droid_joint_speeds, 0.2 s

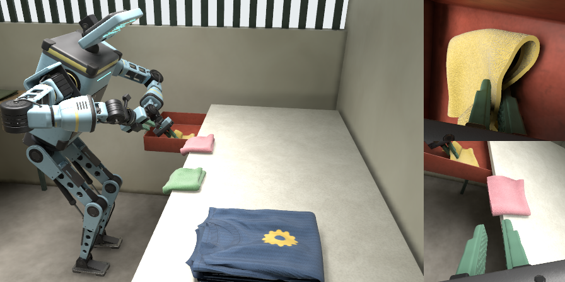R joints 147 88 -123 124 127 -38 -92, 456 -275 979, 39 75 -54, 81 0 58, 20. L joints 84 47 -102 123 3 -74 6, 460 182 715, 68 -3 -73, -73 3 -68, 10. Torso joints 385. Base. Camera 867 -1624 1540, -10 91 -41, 99 12 0

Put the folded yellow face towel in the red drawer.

[0.00, 0.00, 0.00, 0.00, 0.00, 0.00, 0.00, 0.82, 0.08, -0.03, -0.04, -0.13, -0.04, 0.12, 0.02, 1.00, 0.000, 0.000, 0.000, 0.00]
